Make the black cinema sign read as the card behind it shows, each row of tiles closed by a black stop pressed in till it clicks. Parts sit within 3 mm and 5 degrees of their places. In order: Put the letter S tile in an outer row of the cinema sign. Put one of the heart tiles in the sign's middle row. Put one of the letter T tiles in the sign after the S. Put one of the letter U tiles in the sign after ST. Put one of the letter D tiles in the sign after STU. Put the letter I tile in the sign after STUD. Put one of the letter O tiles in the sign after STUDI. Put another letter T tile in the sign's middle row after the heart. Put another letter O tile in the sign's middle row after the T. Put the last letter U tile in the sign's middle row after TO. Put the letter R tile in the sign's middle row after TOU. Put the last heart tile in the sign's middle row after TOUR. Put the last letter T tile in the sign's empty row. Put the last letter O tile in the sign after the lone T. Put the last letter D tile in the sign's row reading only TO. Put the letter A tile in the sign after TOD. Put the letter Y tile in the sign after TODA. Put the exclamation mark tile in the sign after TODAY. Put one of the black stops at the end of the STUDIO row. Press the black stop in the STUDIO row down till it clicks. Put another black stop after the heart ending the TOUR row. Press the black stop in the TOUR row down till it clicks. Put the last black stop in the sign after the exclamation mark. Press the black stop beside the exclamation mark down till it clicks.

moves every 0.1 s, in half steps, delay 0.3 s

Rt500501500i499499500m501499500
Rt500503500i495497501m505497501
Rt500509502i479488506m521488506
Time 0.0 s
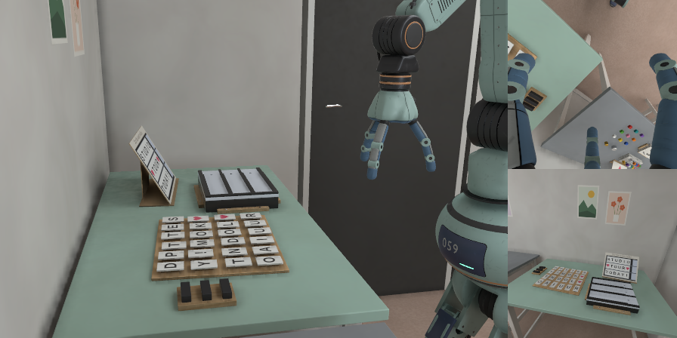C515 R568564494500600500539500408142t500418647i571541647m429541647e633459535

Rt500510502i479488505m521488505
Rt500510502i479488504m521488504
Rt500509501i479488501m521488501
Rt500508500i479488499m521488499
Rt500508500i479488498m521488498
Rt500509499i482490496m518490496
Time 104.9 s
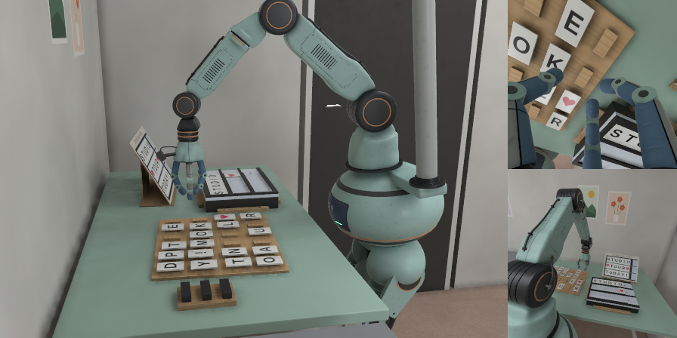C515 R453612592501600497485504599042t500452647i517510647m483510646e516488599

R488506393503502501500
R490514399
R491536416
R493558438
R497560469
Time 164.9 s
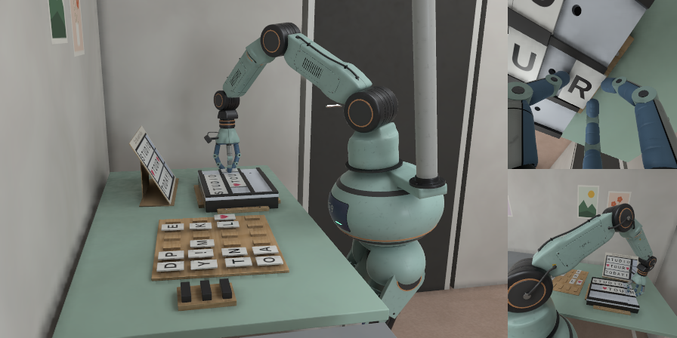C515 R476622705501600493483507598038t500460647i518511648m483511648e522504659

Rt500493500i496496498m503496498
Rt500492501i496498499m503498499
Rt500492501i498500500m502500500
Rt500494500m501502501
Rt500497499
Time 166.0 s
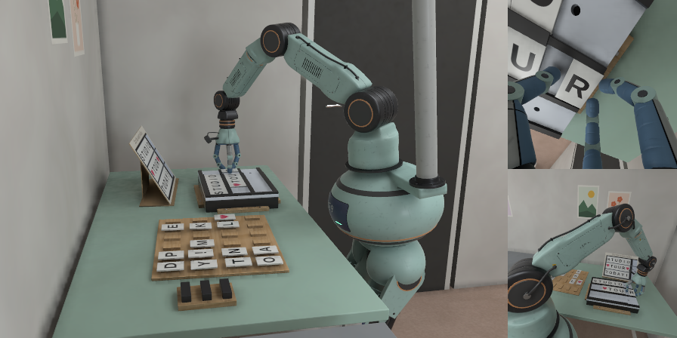C515 R476622705501600493483507598043t500449647i516509647m484510647e522504659

R504494502494498499500
R507488503489498498500
R507490493491498497500
R506496477
R508500457
R510500446
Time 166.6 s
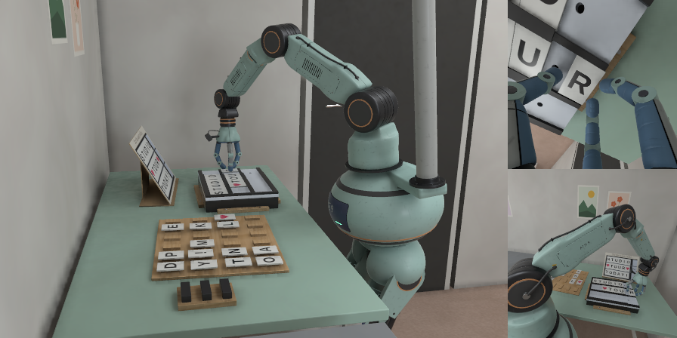C515 R477620704503599488482512598042t500451647i517509647m484510647e522504660

R511500443
R509500447
R507500460500500500500
R505500471
R505502485
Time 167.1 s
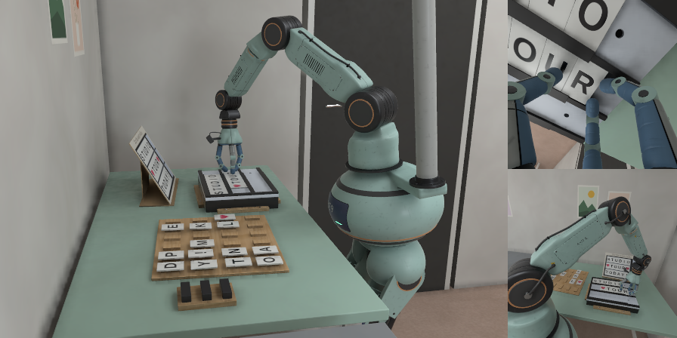C515 R479620692503599488482512598042t500451647i517510647m484510647e522499655

hold
R500500500
hold
R500496500
R501482497
R500468493
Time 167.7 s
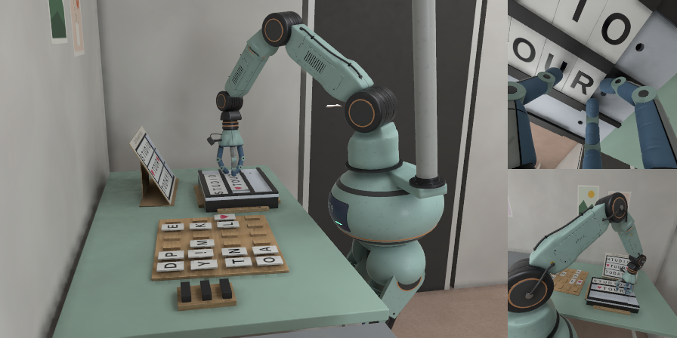C515 R480621687503599488482512598042t500451647i517510647m484510647e523496651

R500462464
R499464432
R497476407503500501500
R497492400506502501500
R499500396506504501500
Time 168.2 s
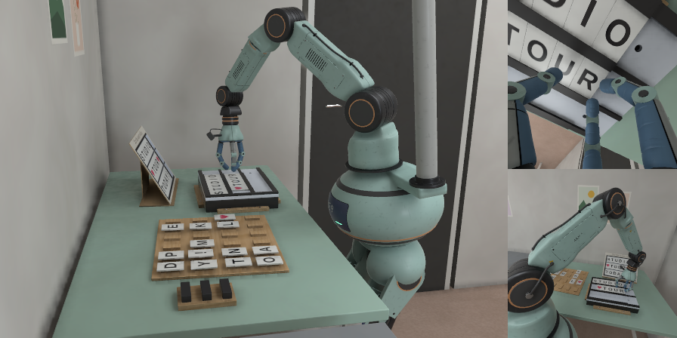C515 R480614682503599488482512598042t500451647i517510647m484510647e525489645

R498500394
R497498392503502501500
R498500394503502501500
R499500396503502501500
R498500394504500502500
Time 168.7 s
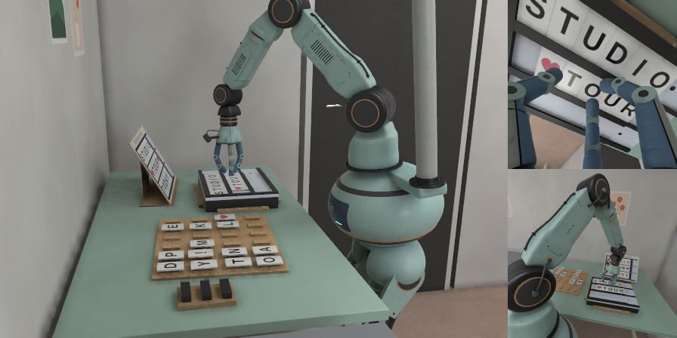C515 R480612654502600493484508598042t500451647i517510647m484510647e527480629

R496500395504500502500
R498500397503502501500
R499506396503502501500
R497514400504502502500
R497536418503502501500
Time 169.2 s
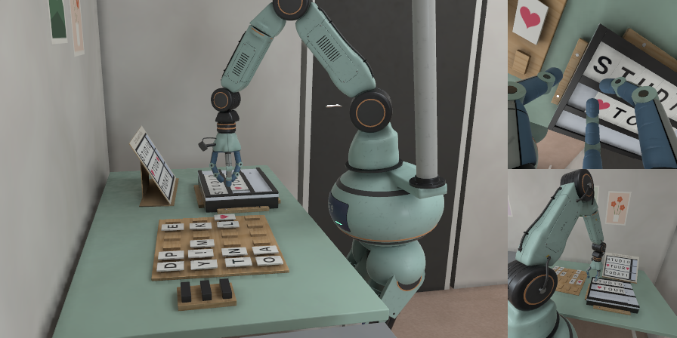C515 R479612625501600497485503599042t500451647i517510647m484510647e528477614

R498558442
R498558471
R499544491
R502524499
hold
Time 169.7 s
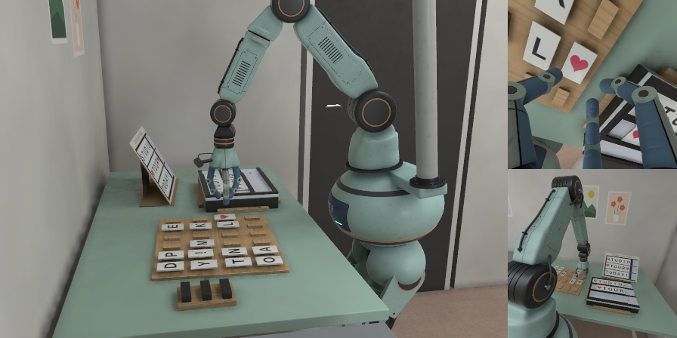C515 R478619605500600501486499599042t500451647i517510647m484510647e523481605

hold
hold
R498512501
R499524503
R501528502
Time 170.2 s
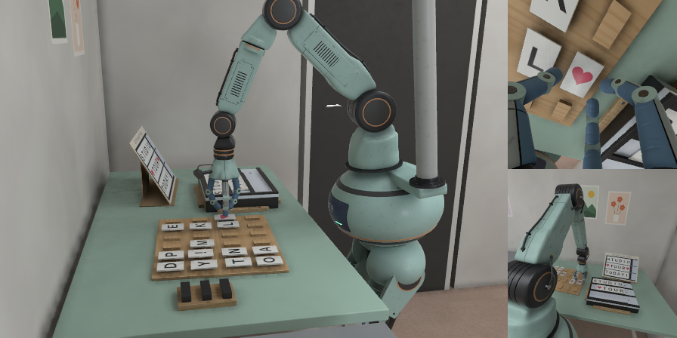C515 R478625603500600500486500599042t500451647i517510647m484510647e519484604

R500522500
R500512500
hold
hold
Rt500506500
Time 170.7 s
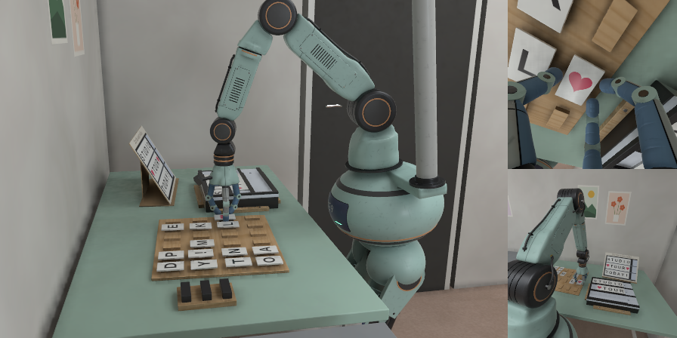C515 R478630604500600500486500599042t500451647i517510647m484510647e516488604

hold
Rt500506500
Rt500506500
Rt500506499
Rt500507499m499499500
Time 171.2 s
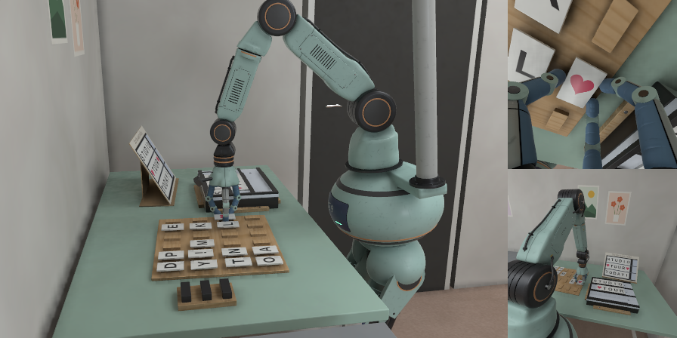C515 R478631604500600500486500599039t500455647i517510647m484510647e515488604

Rt500508499i499498500m499497500
Ri499496500m499496500
Rt500507499
Rt500508499i499495499m501495499
hold
hold
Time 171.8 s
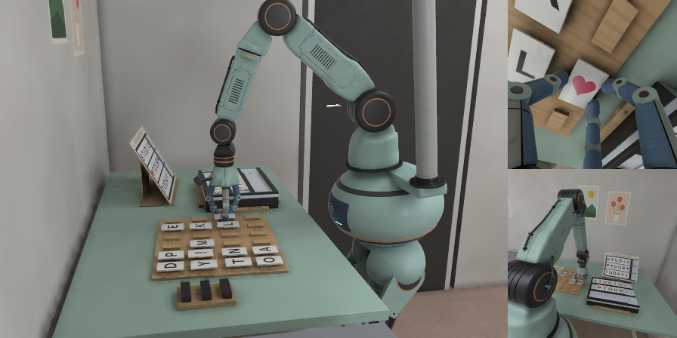C515 R478631604500600500486500599038t500459647i516511647m483511647e515488604

R500484500
R500464500
R501438509
R500424522
R499432550
R501450578497500499500
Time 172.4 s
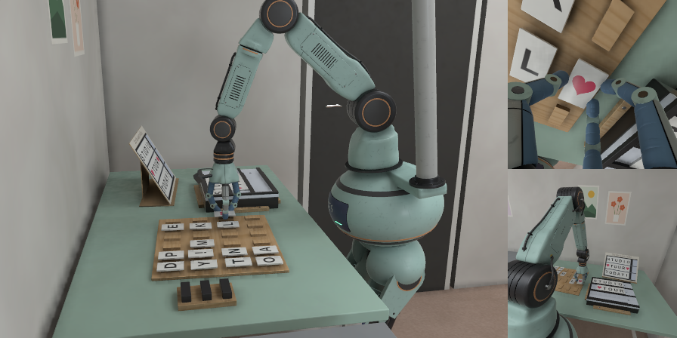C515 R478627604500600500486500599038t500459647i516511647m483511647e518486604

R498474597497498499500
R497490602496498498500
R498500604496498498500
R498500604497498499500
R498500604497498499500
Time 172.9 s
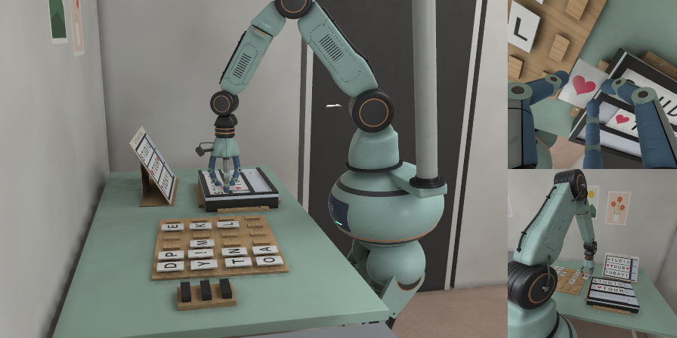C515 R478612620500600498486502599038t500459647i516511647m483511647e528477612

R499500605497500499500
R499502605499500498500
R498500604499498498500
R498500604497498499500
R499500605497498499500
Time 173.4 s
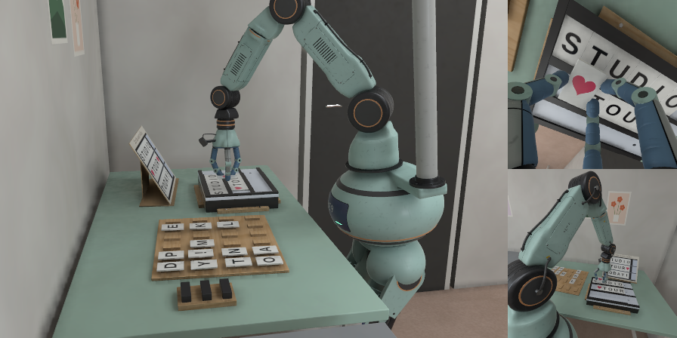C515 R478612648501600494484506599038t500459647i516511647m483511647e526480627

R498500604497498499500
R496500605497500499500
R497500606496500498500
R500504603496498498500
R500516595
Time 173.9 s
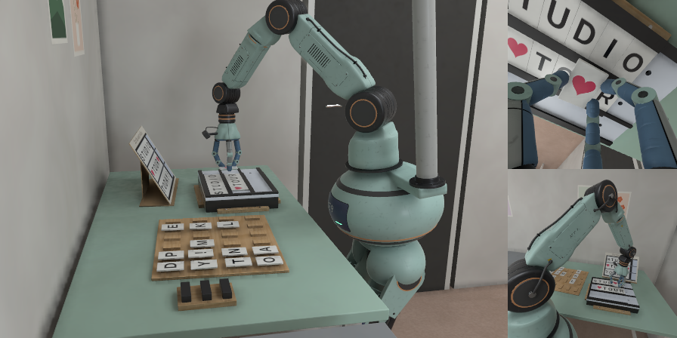C515 R477612679502599490483510598038t500459647i516511647m483511647e524490646

R497530580
R498536549
R499536517
R498522501
hold
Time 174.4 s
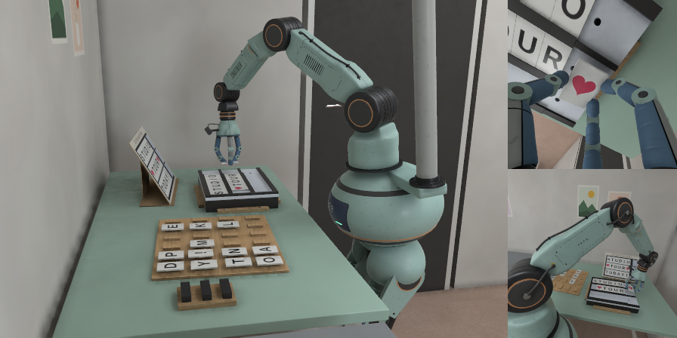C515 R477616704503599487482513597038t500459647i516511647m483511647e523503660

R500500500
hold
hold
R500504500
R500508500500498500500
R500510500
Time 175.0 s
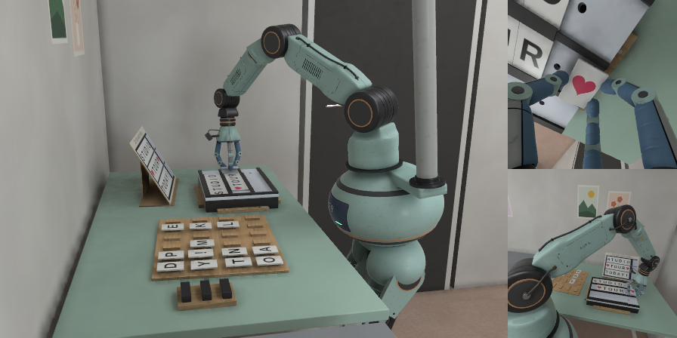C515 R477620705503599488482513598038t500459647i516511647m483511647e522505661

R500510500
hold
R500504500
hold
hold
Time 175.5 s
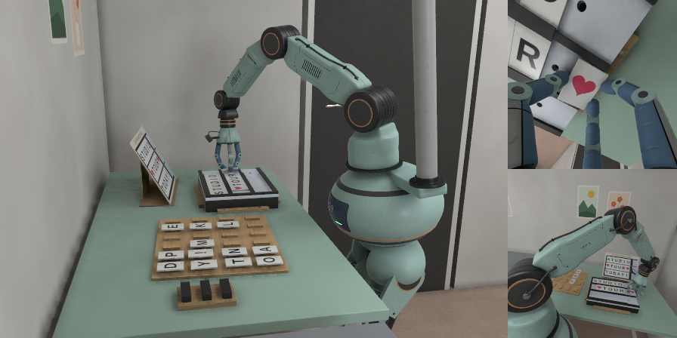C515 R477622705503599488481513597037t500459647i516511647m483510647e522506661

Rt500494500i501498499m500499499
Rt500492501m500498500
Rt500492501i501499500m500497500
Rt500493500m500499500
Rt500497499
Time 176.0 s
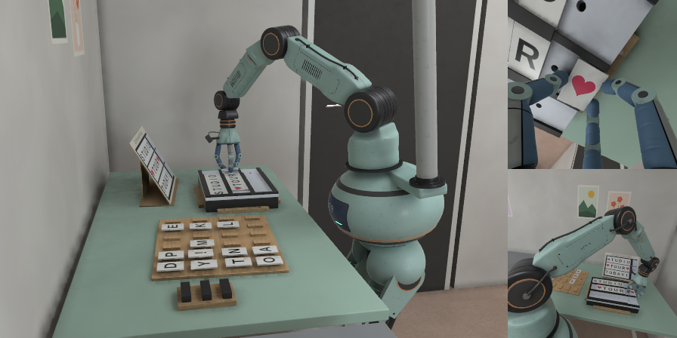C515 R477622705503599488481513597039t500456647i516510646m484510646e522506661

Rt500500499m500501500
Rt500503499
Rm500501500
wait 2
Rt500506500
hold
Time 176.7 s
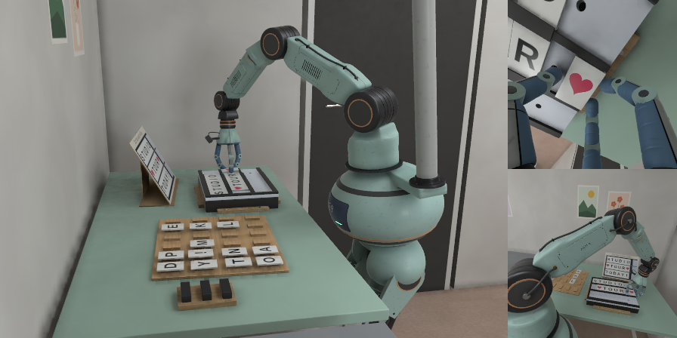C515 R477623705503599488481513597042t500451647i517510647m484509647e522506661

Rt500506500
Rt500505500
Rt500505500
Rt500506500i500499500
Rt500506500
Rt500507499
Rm499498500
Rm499497500
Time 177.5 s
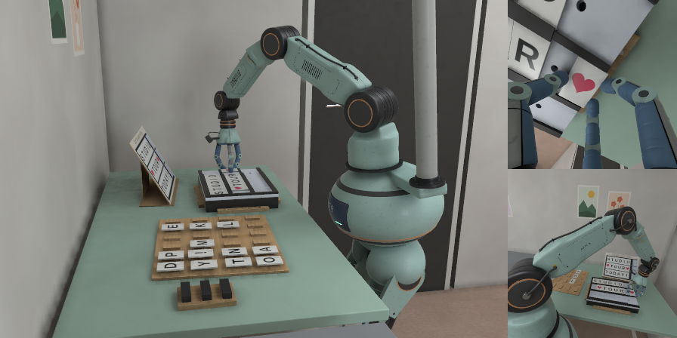C515 R477622705503599488481513597037t500460647i517511647m484511647e522506661

Rm499496500
Rt500504499m500496500
hold
R497502499
R494502499t500497501m501501499
Rt500494501m501502499
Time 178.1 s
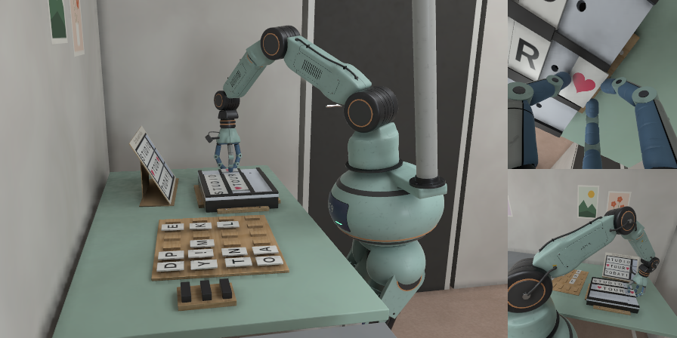C515 R477622705503599487481513597035t500462646i517510647m483509647e522506661

Rt500493501m500504499
Rt500494501m500501500
Ri500499500
Rt500492501i499500500m500498501
Rt500493500
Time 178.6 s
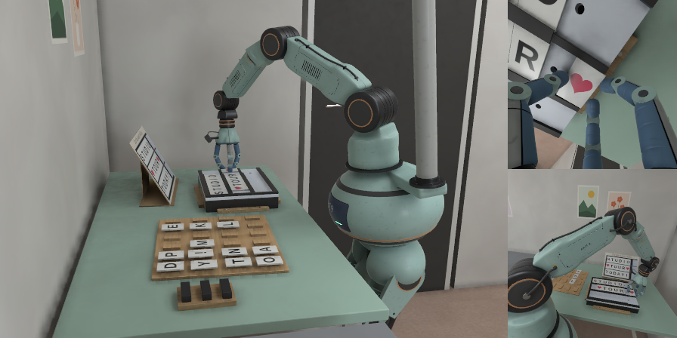C515 R476622705503599487481513597039t500456647i517509647m484511646e521506661

Rm500499500
Rt500500499
Rt500502499
hold
hold
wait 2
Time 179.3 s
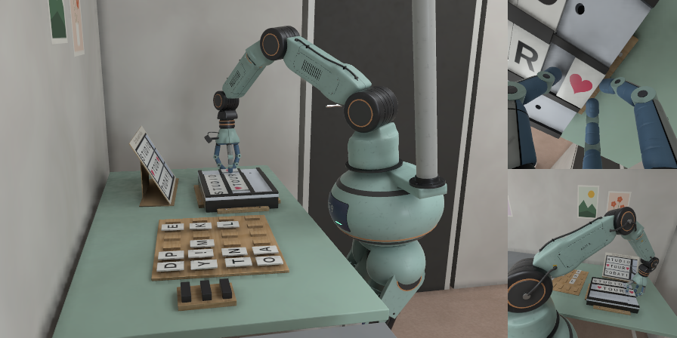C515 R476623704503599488481513597042t500451647i516509647m484510647e521506661

hold
R503492501
R504486500498500501500
R505488490
R505496475
R509500459
R510502449
R510500446
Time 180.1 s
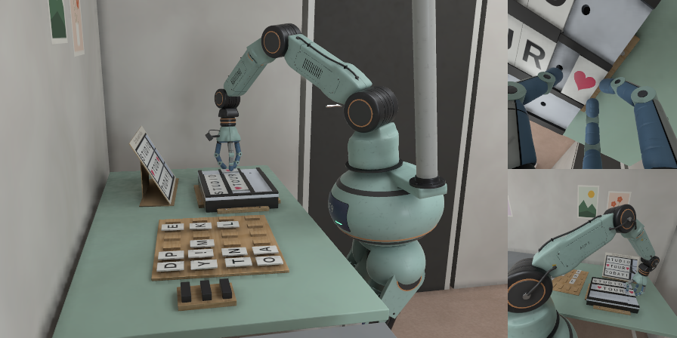C515 R477620703503599487481513597042t500451647i516509647m484510647e522504661

R509500451
R506500465
R505500478
R504500483
R502500489
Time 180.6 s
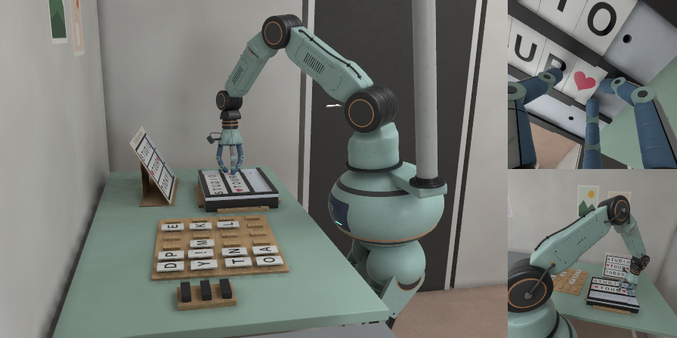C515 R480621690503599487481513597042t500451647i516510647m484510647e523498654

R501500494
hold
hold
R501482497
R501464490
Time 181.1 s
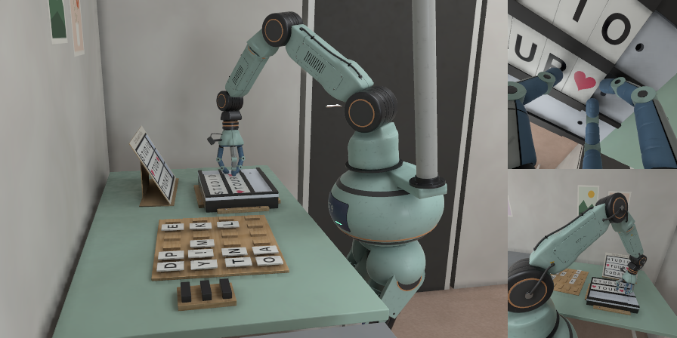C515 R480621687503599487481513597042t500451647i516510647m484510647e523496652

R503460460
R504466426
R505478401502502499500
R507492393503502501500
R508498390503502501500
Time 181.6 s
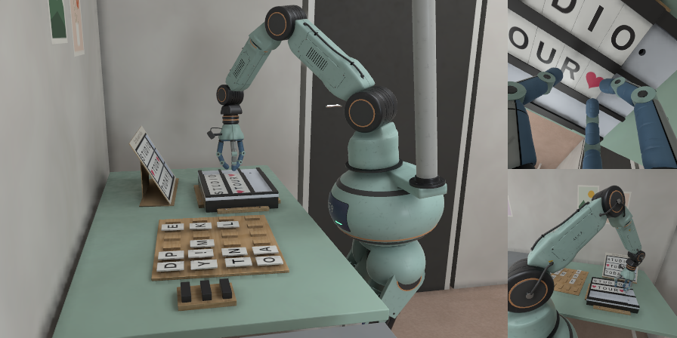C515 R481614681503599487481513597042t500451647i516510647m484510647e525491648

R508500390
R508500390502500499500
R509500392503500501500
R508500390
R508500390500502500500
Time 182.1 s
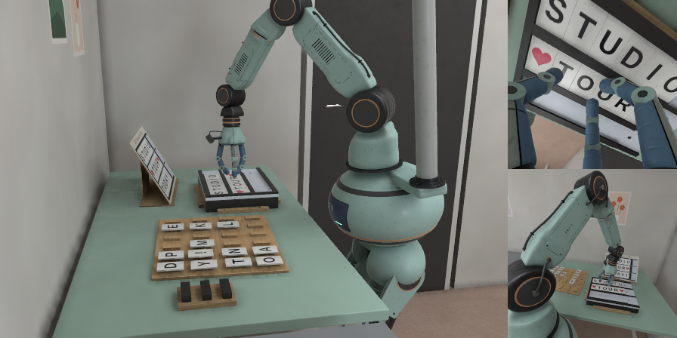C515 R483612652502599490483510598042t500451647i516510647m484510647e527481632

R509500392500502500500
R508500390
R508500390501500502500
R508500390503502501500
R508500390
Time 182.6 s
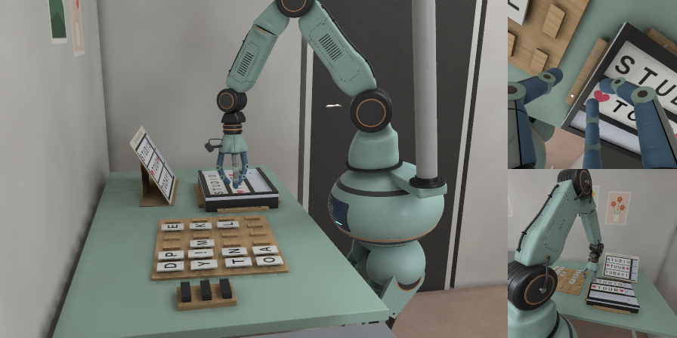C515 R485612622502600493484507598042t500451647i516510647m484510647e530476616

R508500390500500500500
R506500391500500500500
R507500389
R507500389500502500500
R506500391503502501500
